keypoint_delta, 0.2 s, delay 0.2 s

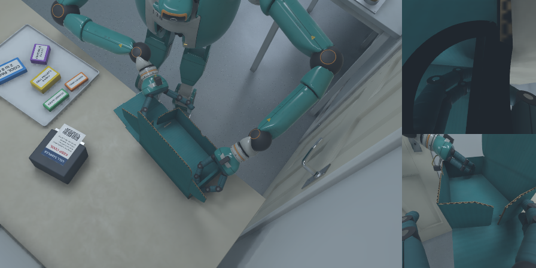R 71 1072 558, 46 34 -82, -87 -2 -50, 126, tips 0 -91 136, 12 89 137, -12 90 137. L 171 1077 351, -71 58 -39, 53 8 -84, 12, tips 0 35 142, 12 3 140, -12 10 140. Base. Camera 1963, 15 89 42, 99 -17 0

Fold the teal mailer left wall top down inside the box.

R500500499500500499500499499t500500500i500500500m500500500 L500513504488491508501492489t500490502i500500500m500505497 B500500500
